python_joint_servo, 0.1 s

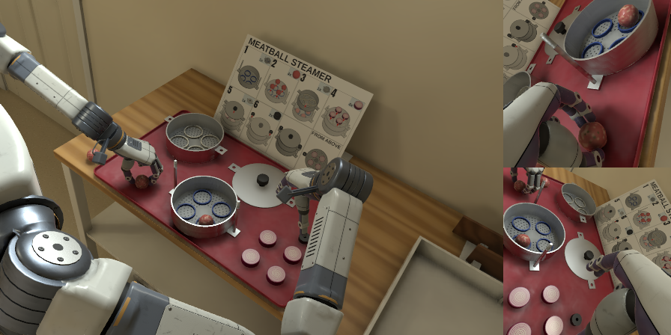R joints 58 50 -49 93 91 -74 -36, 569 -219 208, 0 0 -100, 37 93 0, 96, tips 15 -12 123, 23 106 124, 6 106 125, -10 40 66, -21 39 60. L joints 60 61 -99 122 26 -42 55, 435 180 28, 0 0 -100, -85 52 0, 34, tips 15 -22 124, 24 -70 125, 6 -70 126, -10 -41 66, -22 -39 60. Torso joints 798. Base. Camera 26 -568 952, 53 47 -71, 75 -65 12
right.servo_j([1.006, 0.868, -0.854, 1.617, 1.589, -1.300, -0.620])
right.gripper.move(0.096)
right.move_thumb(0.015, -0.012, 0.123)
right.move_index(0.023, 0.106, 0.124)
right.move_middle(0.006, 0.106, 0.125)
right.move_ring(-0.010, 0.040, 0.066)
right.move_little(-0.021, 0.039, 0.060)
left.servo_j([1.054, 1.070, -1.729, 2.123, 0.452, -0.740, 0.958])
left.gripper.move(0.034)
left.move_thumb(0.015, -0.022, 0.124)
left.move_index(0.024, -0.070, 0.125)
left.move_middle(0.006, -0.070, 0.126)
left.move_ring(-0.010, -0.041, 0.066)
left.move_little(-0.022, -0.039, 0.060)
torso.move(0.798)
base.move(0.000, 0.000, 0.000)

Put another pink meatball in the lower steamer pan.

right.move_little(-0.022, 0.039, 0.061)
left.gripper.move(0.022)
left.move_thumb(0.016, -0.032, 0.122)
left.move_index(0.023, -0.065, 0.124)
left.move_middle(0.006, -0.065, 0.124)
left.move_ring(-0.010, -0.041, 0.063)
left.move_little(-0.021, -0.039, 0.057)
